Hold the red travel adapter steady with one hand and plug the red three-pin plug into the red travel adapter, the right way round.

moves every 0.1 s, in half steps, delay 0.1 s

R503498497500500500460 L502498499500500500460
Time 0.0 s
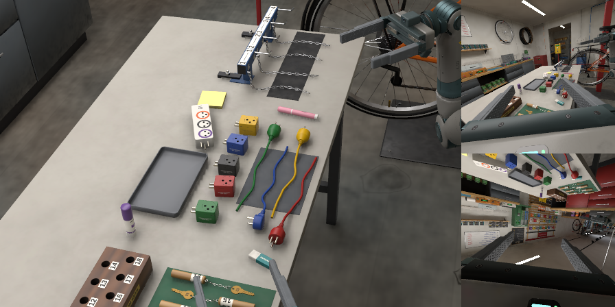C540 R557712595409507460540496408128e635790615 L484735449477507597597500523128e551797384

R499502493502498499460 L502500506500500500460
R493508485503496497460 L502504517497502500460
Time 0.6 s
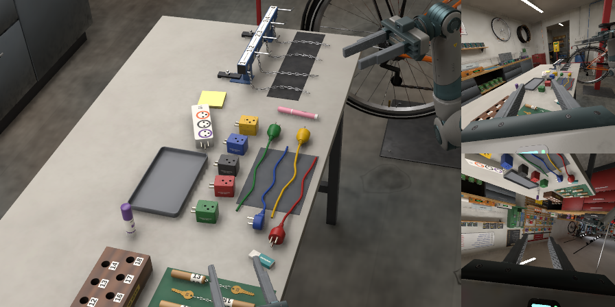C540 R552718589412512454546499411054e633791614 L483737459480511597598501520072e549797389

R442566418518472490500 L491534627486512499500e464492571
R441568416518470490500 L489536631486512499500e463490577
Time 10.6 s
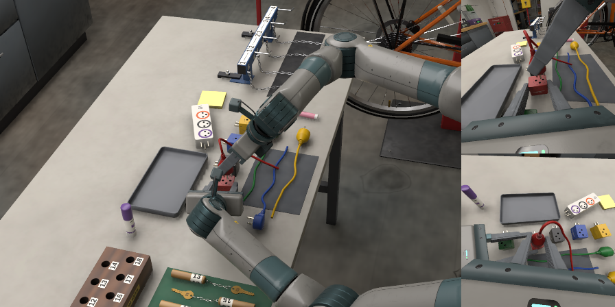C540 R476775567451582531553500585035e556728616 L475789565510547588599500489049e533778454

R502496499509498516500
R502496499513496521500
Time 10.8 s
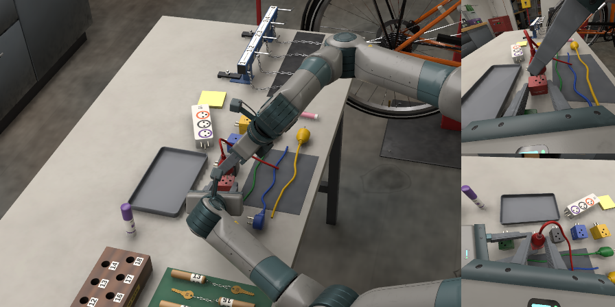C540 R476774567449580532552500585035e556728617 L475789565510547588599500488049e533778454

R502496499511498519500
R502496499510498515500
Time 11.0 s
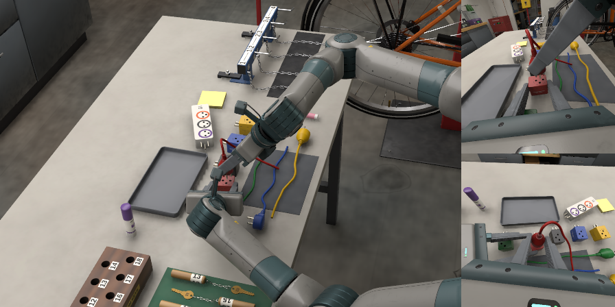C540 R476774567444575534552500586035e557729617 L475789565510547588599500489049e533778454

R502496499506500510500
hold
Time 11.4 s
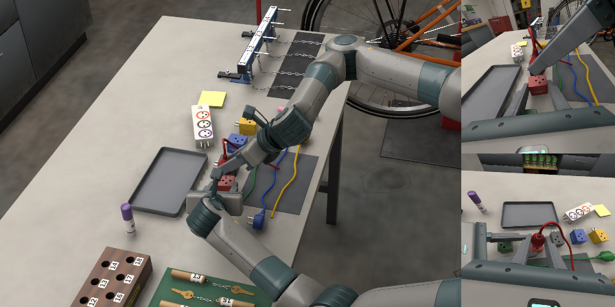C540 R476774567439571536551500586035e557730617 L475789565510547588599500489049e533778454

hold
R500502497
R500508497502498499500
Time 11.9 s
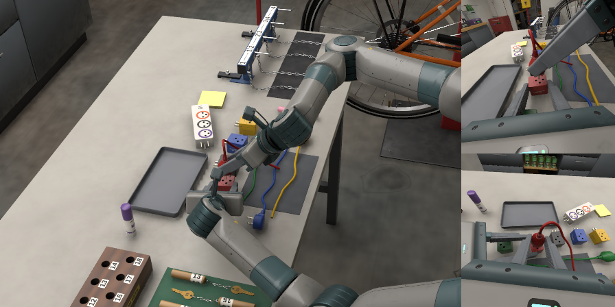C540 R476775567439571536551500586035e557731617 L475789565510547588599500489049e533778454

R502512499
R502512499
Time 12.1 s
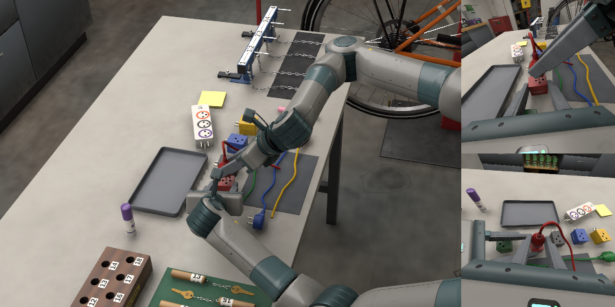C540 R476777567439571536551499586035e557731617 L475789565510547588599500489049e533778454

R502512499
R502512499
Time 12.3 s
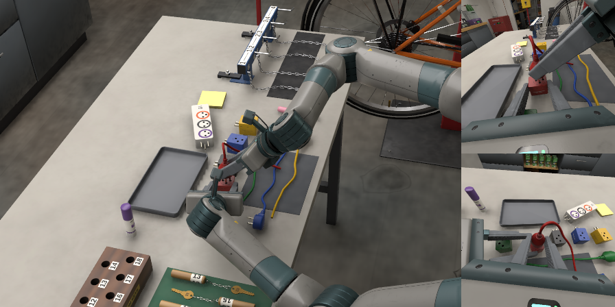C540 R476778567440571536551499586035e557732617 L475789565510547588599500489049e533778454

R503512497
R502514499
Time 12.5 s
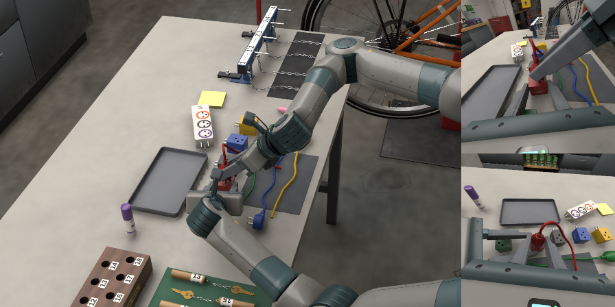C540 R476779567439571536551499586035e557733617 L475789565510547588599500489049e533778454

R502514499
R502518499
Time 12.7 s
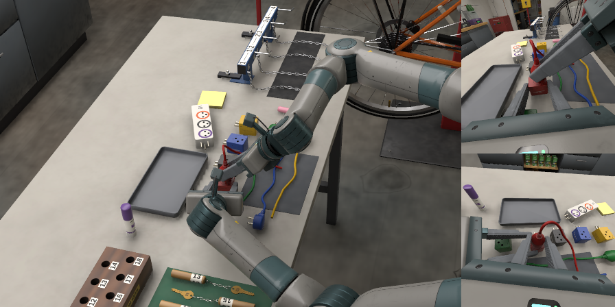C540 R476780567439570536551500586035e557733617 L475789565510547588599500489049e533778454

R502520499
R502520499
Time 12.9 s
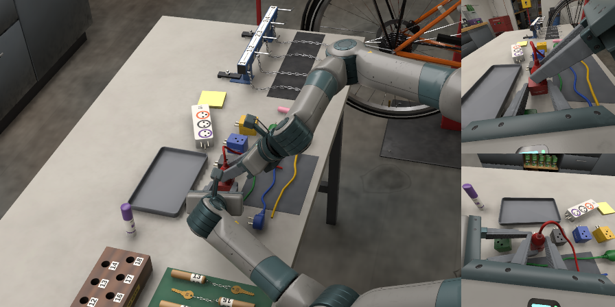C540 R476781567439570536551500586035e557734617 L475789565510547588599500489049e533778454

R502518499499498496500
R502522499
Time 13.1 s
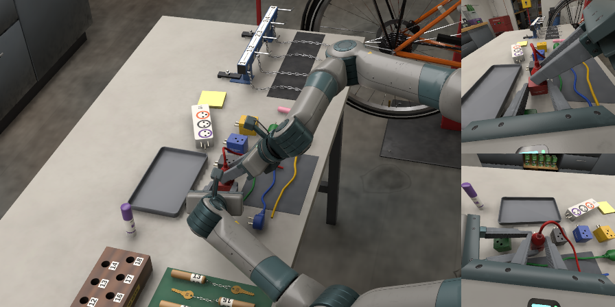C540 R476781567439570537551500586035e557734617 L475789565510547588599500489049e533778454

R502526499
R502530499
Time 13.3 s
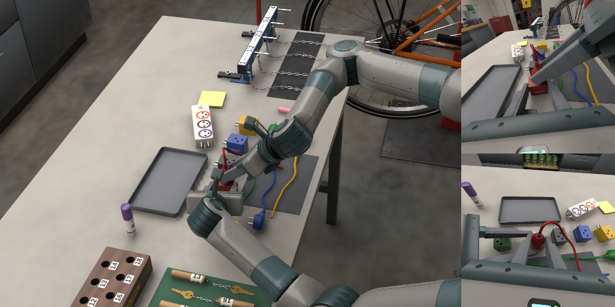C540 R476782567439571536551500586035e557734617 L475789565509547588599500489049e533778454

R503534497
R503536497
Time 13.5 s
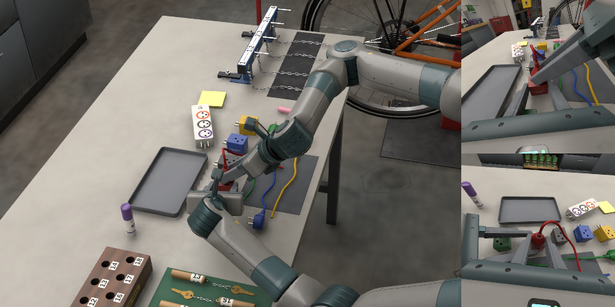C540 R476783567439570536551500586035e557735617 L475789565509547588599500489049e533778454

R503534497498500494500
R502500499499500496500 L502500499500500500500
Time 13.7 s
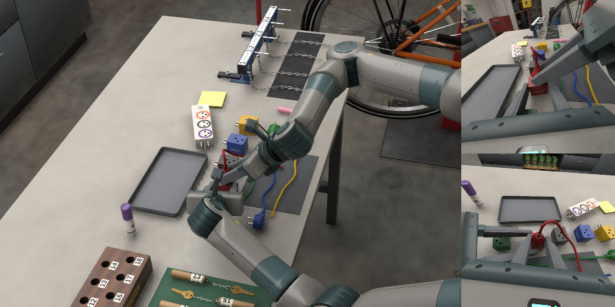C540 R476783567438570537551500586035e557735617 L475789565509547588599500489049e533778454

hold
hold
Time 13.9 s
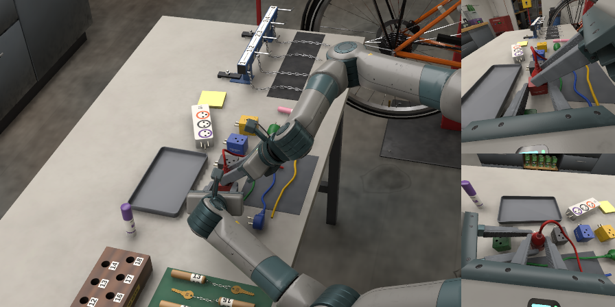C540 R475783567439570537551499586035e557735617 L475789565509547588599500489049e533778454

hold
L502500499
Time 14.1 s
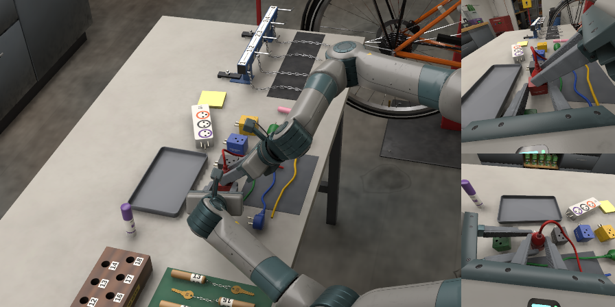C540 R475783567439571536551499586035e557735617 L475789565509547588599500489049e533778454

hold
R503496497499500496500
R503488497
R503486497
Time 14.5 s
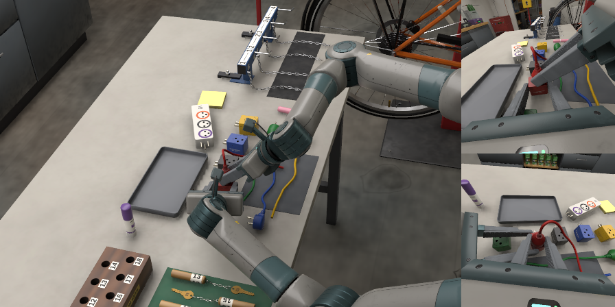C540 R475783567440571536551499586035e557734617 L475789565509547588599500489049e533778454

R503484497500498500500 L500500497
hold
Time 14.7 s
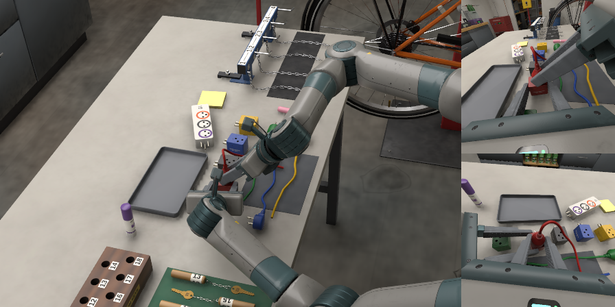C540 R475783567441572536551499586035e557734617 L475788565510546588599500489049e533778454

hold
hold
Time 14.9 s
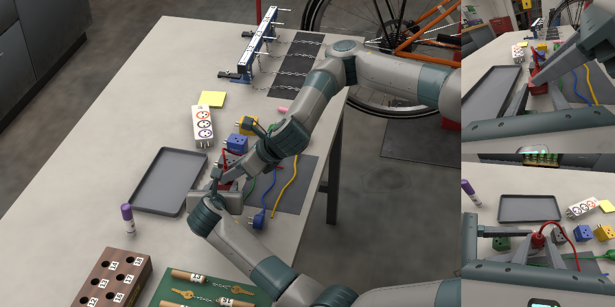C540 R476782567441572536551499586035e557734617 L475788565509546588599500489049e533778454

hold
R502496496
R502502496500500500517
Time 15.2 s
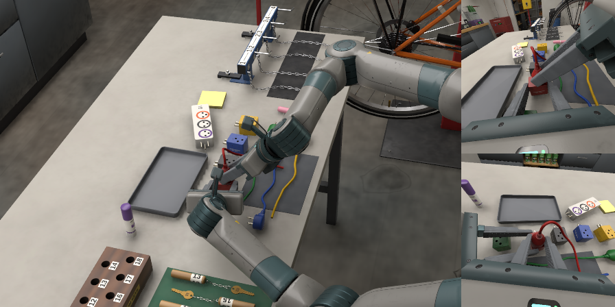C540 R475782567441572536551499586035e557734617 L475788565509546588599500489049e533778454

hold
hold
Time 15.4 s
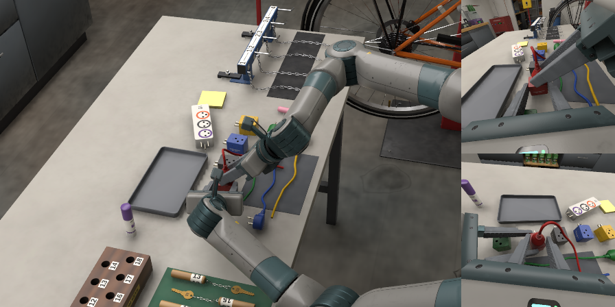C540 R475782567441572536551499586052e557734617 L474789565509546588599500489049e533778454

hold
hold
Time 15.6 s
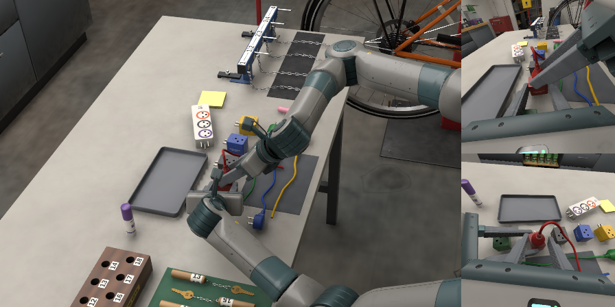C540 R476783567441572536551499586052e557734617 L474789565509547588599500489049e533778454

R505494496
R510484494
R519468489
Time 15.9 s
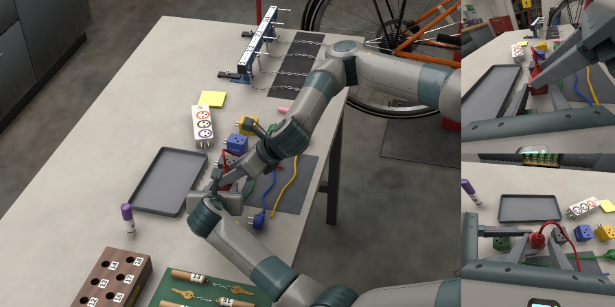C540 R476782567441572536551499586052e557734617 L474789565509547588599500489049e533778454

R528452484500500500505 L502500499500500500513
R541436477
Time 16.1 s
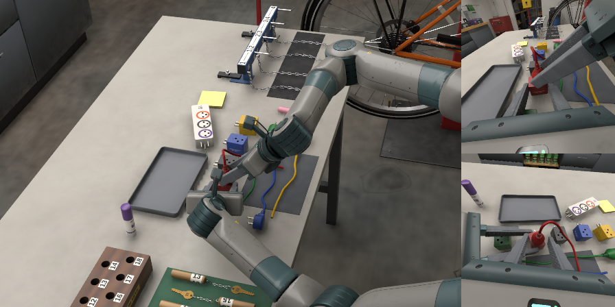C540 R477780566441572536551499586052e557732617 L474789565509547588599500489049e533778454

R551422474500500500510e492452499
R562410470e490418501
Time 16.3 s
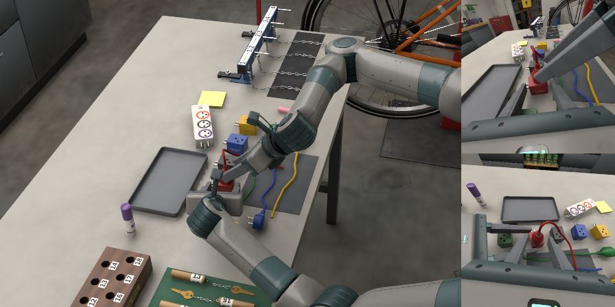C540 R481774565441572536551499586052e556729617 L474789565510547588599500489062e533778454

R564406471500500500512e493386501 L502494496e496494501
R558418476e496386498 L502490493e497498500
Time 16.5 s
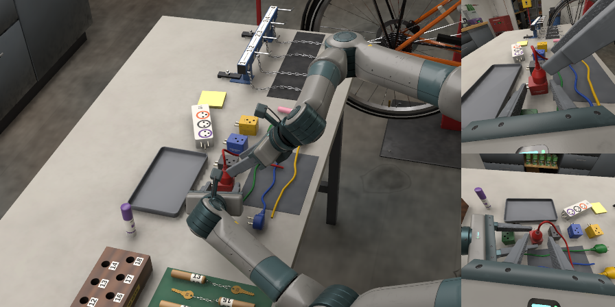C540 R486767562440572535550500586056e556721617 L474789565510547588599500489062e533778454

R547434481e499402496 L501484486
R529460488e502438499 L499470474
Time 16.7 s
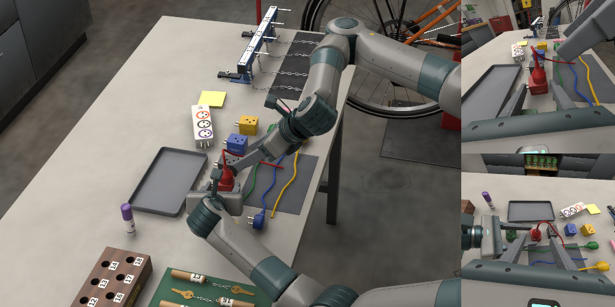C540 R490760560440572535550500586064e556711617 L474788565510547588599500489062e533778454

R516478491e499468496 L496456461500500500504
R507492496e500494500 L493438446
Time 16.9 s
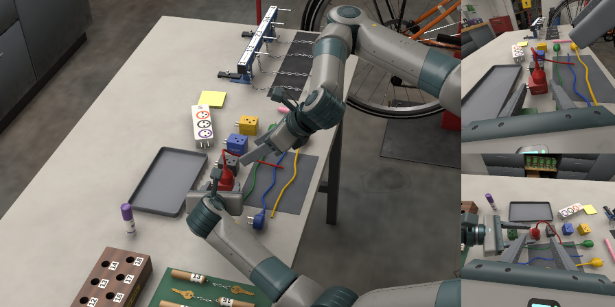C540 R493757559440572535550500586064e556708617 L474786563509547588599500489062e532778452

Re499502498 L491426434500500500504
L486420425
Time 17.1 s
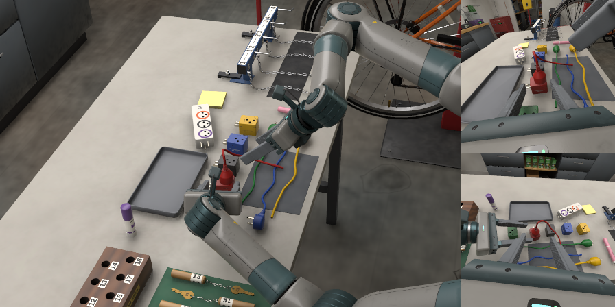C540 R493757559440572535551499586064e556708617 L473781558509547588599500489069e530777448

L486420425
L488432437
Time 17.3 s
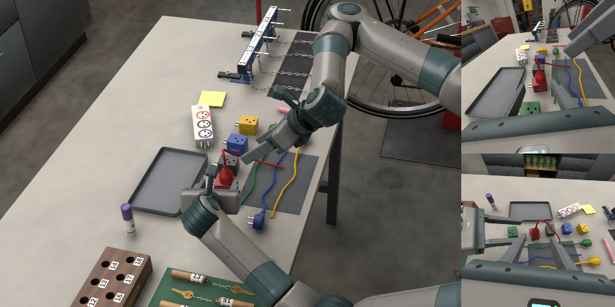C540 R493756559441572535551499586064e556708617 L472775552509547588599500490069e528776444

L493450456
L496472474
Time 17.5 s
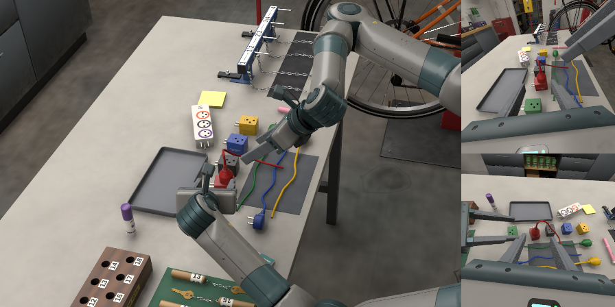C540 R493756559441572535551499586064e556708617 L471769547509547588599500490069e526774442

hold
hold
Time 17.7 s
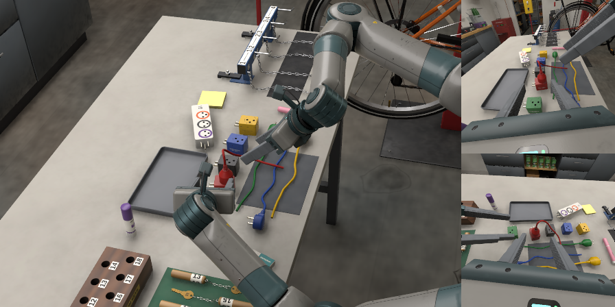C540 R493757559441572535551499586064e556708617 L470767545509547588599500490069e526774441

hold
hold
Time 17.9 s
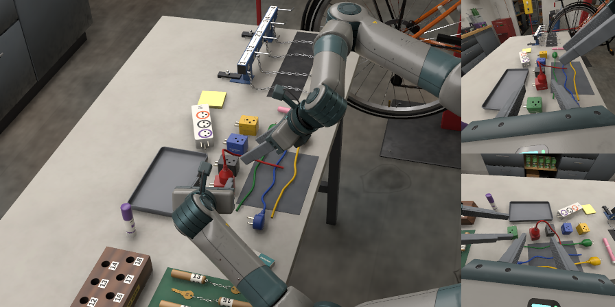C540 R493757559441572535551499586064e556708617 L470767545509547588599500489069e526774441

hold
hold
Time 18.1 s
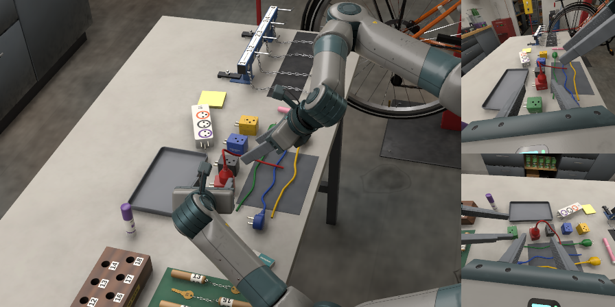C540 R493757559441572535551499586064e556708617 L470767545509547588599500489069e526774441

hold
hold
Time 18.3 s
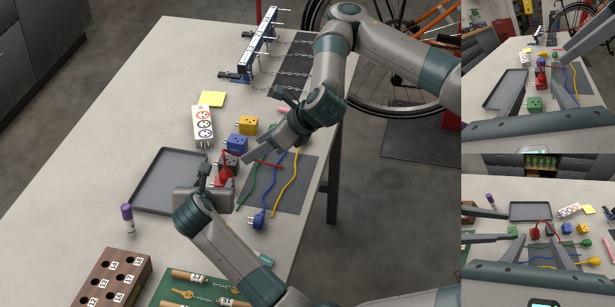C540 R493757559441572535551499586064e556708617 L470767545509547588599500489069e526774441

L503496497
hold
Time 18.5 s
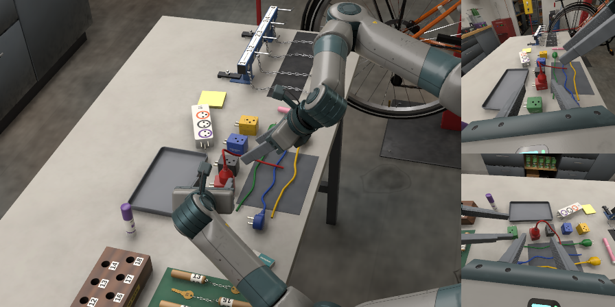C540 R493757559441572535551499586064e556708617 L470767545509547588599500489069e526774441

done
